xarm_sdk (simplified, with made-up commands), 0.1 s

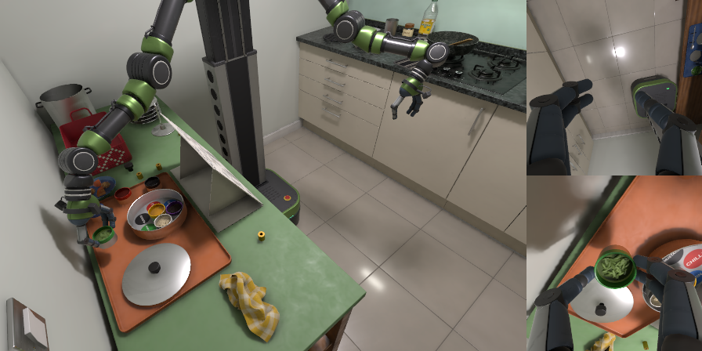R 409 -809 969, 0 0 -100, -71 70 0, 50, tips 0 -34 145, 12 34 147, -12 34 147. L 630 358 1006, 0 0 -100, -31 -95 0, 60, tips 0 39 145, 12 -38 147, -12 -38 147. Base. Camera 1124 -684 1627, -62 41 -67, 60 80 -6
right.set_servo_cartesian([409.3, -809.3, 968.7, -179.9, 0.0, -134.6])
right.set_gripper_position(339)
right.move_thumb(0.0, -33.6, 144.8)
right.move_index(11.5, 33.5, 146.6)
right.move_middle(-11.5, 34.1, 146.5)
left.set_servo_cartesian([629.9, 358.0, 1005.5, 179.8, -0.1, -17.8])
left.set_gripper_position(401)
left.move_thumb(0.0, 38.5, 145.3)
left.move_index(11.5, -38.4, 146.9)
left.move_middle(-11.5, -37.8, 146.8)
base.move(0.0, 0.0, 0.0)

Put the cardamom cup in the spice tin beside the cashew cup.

right.set_servo_cartesian([407.9, -796.8, 969.3, -179.8, 0.2, -127.7])
right.set_gripper_position(238)
right.move_thumb(0.0, -18.8, 141.9)
right.move_index(11.5, 20.7, 144.5)
right.move_middle(-11.5, 21.2, 144.4)
left.set_servo_cartesian([629.7, 358.0, 1005.8, 179.8, -0.1, -17.8])
left.set_gripper_position(405)
left.move_thumb(0.0, 38.6, 145.3)
left.move_middle(-11.5, -38.2, 146.8)
base.move(0.0, 0.1, 0.0)
